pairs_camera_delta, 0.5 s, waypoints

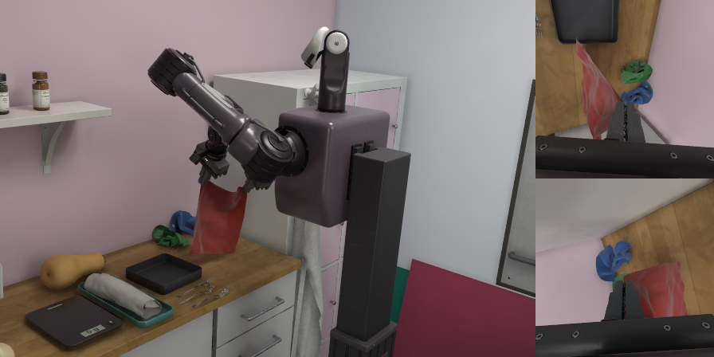R -72 34 1997, -45 57 69, 36 82 -45, 2. L -202 6 1829, -34 66 67, -64 -68 35, 2. Base. Camera 1708, 6 -96 -27

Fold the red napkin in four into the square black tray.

R: position x=+12 y=-20 z=+13 rotation rx=+4.2 ry=-3.5 rz=-13.5 grip=+1 | L: position x=+0 y=+24 z=+6 rotation rx=+5.2 ry=+2.9 rz=-2.4 grip=+1 | base forward=+0 left=+0 turn_left=+0.0
